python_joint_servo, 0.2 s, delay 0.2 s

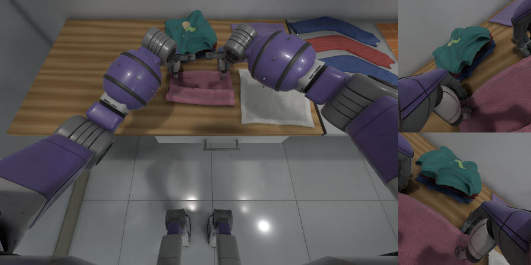R joints 84 25 -71 76 33 -62 53, 631 -88 776, -3 0 -100, 100 4 -3, 30, tips 15 25 124, 21 70 125, 4 71 125, -13 68 122. L joints 65 13 -38 79 12 -74 36, 621 89 775, -4 0 -100, -100 -4 4, 10, tips 16 -40 120, 21 -63 123, 4 -67 124, -13 -67 121. Torso joints 406. Base. Head 0 66. Camera 154 0 1263, 41 0 -91, 0 -100 0
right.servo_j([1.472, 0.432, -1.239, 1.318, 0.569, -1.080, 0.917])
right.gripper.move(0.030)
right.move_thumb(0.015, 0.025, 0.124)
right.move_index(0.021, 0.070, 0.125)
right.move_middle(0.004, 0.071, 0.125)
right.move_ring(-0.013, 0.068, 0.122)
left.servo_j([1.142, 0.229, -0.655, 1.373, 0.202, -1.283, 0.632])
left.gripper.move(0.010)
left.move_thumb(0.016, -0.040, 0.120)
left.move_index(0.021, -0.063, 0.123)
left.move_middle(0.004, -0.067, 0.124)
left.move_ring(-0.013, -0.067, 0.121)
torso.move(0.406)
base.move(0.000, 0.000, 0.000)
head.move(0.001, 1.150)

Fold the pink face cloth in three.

right.servo_j([1.466, 0.440, -1.239, 1.337, 0.563, -1.086, 0.925])
right.gripper.move(0.000)
right.move_thumb(0.018, 0.056, 0.114)
right.move_index(0.021, 0.050, 0.120)
right.move_middle(0.004, 0.059, 0.122)
right.move_ring(-0.013, 0.063, 0.122)
left.servo_j([1.134, 0.233, -0.655, 1.390, 0.199, -1.290, 0.636])
left.gripper.move(0.000)
left.move_thumb(0.017, -0.049, 0.118)
left.move_index(0.020, -0.053, 0.121)
left.move_middle(0.004, -0.060, 0.123)
left.move_ring(-0.013, -0.061, 0.121)
